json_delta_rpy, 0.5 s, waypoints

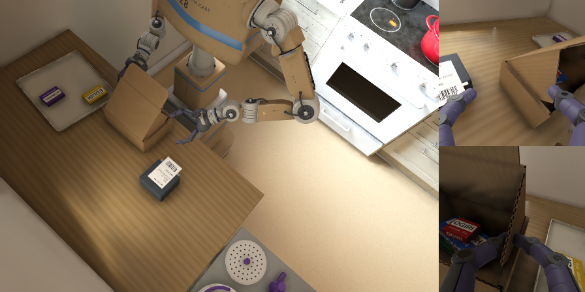R 353 -126 127, 92 27 -28, 31 -95 10, 0, tips 0 -8 146, 0 7 145. L 356 166 161, 65 -58 -49, -56 -81 21, 93, tips 0 55 146, 0 -54 147. Base. Camera 828 541 1286, -42 -16 -89, -63 76 16

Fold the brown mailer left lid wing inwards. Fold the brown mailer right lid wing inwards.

{"right": {"position": {"x": 0.9, "y": 0.2, "z": -1.1}, "rotation": {"roll": 0.0, "pitch": 0.1, "yaw": 0.1}, "thumb": {"thumb_x": 0.0, "thumb_y": 12.5, "thumb_z": -6.5}, "index": {"index_x": 0.0, "index_y": -15.0, "index_z": -7.0}}, "left": {"position": {"x": 84.2, "y": -9.0, "z": 8.8}, "rotation": {"roll": -10.2, "pitch": 17.1, "yaw": -13.8}, "grip": 0.74, "thumb": {"thumb_x": 0.0, "thumb_y": 0.0, "thumb_z": -0.4}, "index": {"index_x": 0.0, "index_y": -0.4, "index_z": 0.0}}, "base": {"forward": 0.1, "left": 0.1, "turn_left": 0.0}}
